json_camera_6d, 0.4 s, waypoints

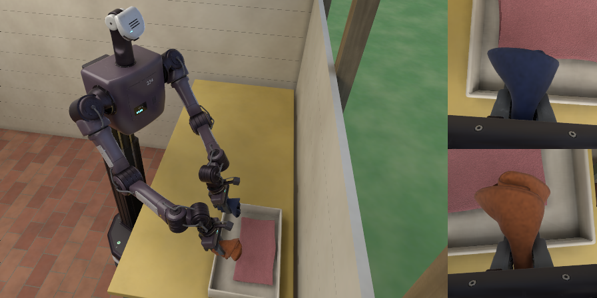R -8 374 1281, 36 72 59, -16 67 -73, 19. L 21 247 1420, 36 73 58, -16 67 -73, 21. Base. Camera 1280, 3 -74 -68
{"right": {"position": [-0.008, 0.374, 1.281], "rotation": [0.920, -0.165, -0.355, -0.160, 0.669, -0.726], "gripper": 0.019}, "left": {"position": [0.021, 0.247, 1.420], "rotation": [0.919, -0.169, -0.356, -0.160, 0.666, -0.729], "gripper": 0.021}, "base": [0.000, 0.000, 0.000]}

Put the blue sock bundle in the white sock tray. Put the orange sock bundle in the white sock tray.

{"right": {"position": [0.024, 0.405, 1.313], "rotation": [0.920, -0.176, -0.349, -0.150, 0.665, -0.731], "gripper": 0.011}, "left": {"position": [0.051, 0.278, 1.452], "rotation": [0.919, -0.169, -0.356, -0.160, 0.666, -0.728], "gripper": 0.013}, "base": [0.000, 0.000, 0.000]}
